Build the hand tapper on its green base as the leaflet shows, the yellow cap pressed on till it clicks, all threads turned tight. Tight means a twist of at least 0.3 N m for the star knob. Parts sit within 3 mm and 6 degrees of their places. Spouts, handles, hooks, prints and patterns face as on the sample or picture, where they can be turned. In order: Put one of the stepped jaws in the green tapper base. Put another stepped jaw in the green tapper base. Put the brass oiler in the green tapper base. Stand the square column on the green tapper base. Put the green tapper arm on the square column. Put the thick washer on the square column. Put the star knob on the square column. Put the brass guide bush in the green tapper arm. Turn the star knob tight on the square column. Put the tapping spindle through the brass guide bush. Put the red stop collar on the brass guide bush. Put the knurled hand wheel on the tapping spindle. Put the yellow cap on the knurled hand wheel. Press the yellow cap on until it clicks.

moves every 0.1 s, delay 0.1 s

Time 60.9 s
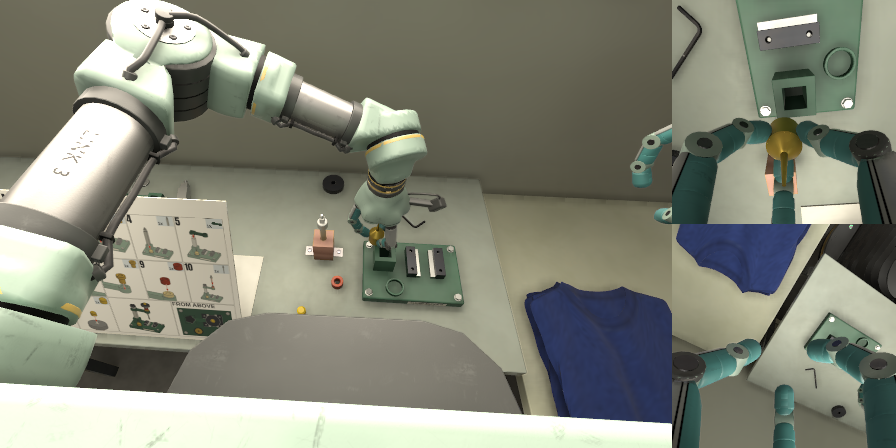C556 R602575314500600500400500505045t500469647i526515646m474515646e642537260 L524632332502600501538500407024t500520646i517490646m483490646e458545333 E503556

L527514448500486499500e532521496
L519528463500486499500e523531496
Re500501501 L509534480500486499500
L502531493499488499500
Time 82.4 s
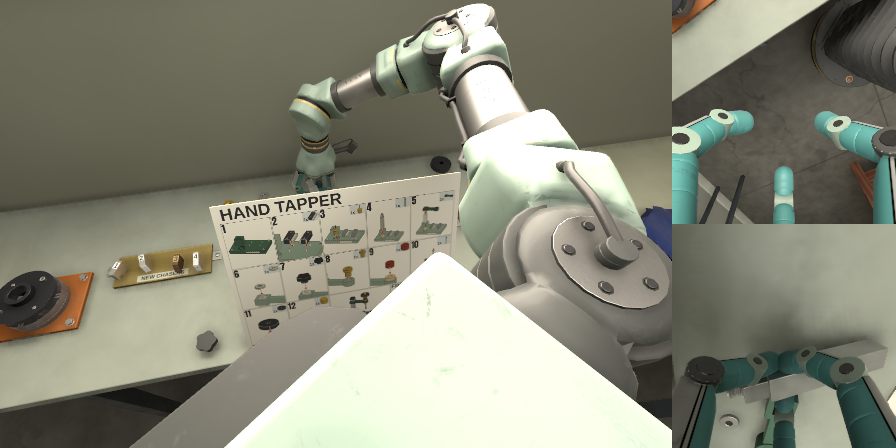C554 R491646386499600500488500401015t500488643i507499641m476514646e548551365 L389582252500600500598500519059t500537646i532482647m467481647e372524183 E458554

R513467471
R513473470499500500500
R512479472
R509487480
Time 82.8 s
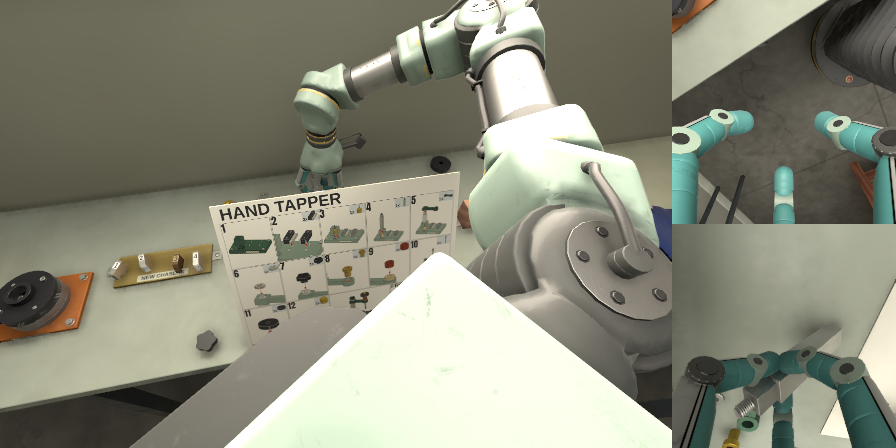C554 R495637377499600500488500401015t500489642i507499641m475513646e556545364 L389582253500600500598500519059t500537646i532482647m467481647e372524184 E458554

hold
R502496495
Rt499508496i486504493m526486486
hold
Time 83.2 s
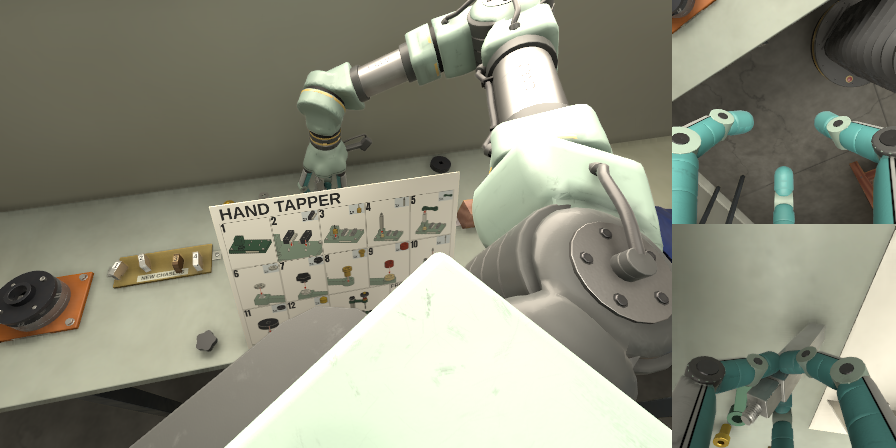C554 R496636375499600500488500401015t500489642i507499641m475512646e558545363 L389582253500600500598500519059t500537646i532482647m467481647e372524184 E458554

hold
R503496493t499505497i488506495m524488487
R505495487t499503499i490507497m523489489
R508494482t499502499i491507497m522490489
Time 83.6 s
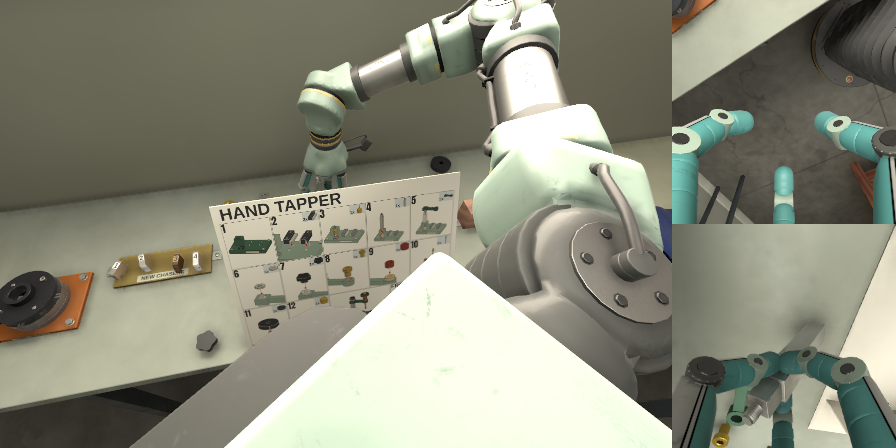C554 R496636373499600500488500401015t500489642i507500641m475513646e559545363 L389582253500600500598500519059t500537646i532482647m467481647e372524184 E458554

R509495480t499501500i492508498m521490490
R509497481t499501499
R508498482t499500500i492508499m520491491
R507499486t499500500
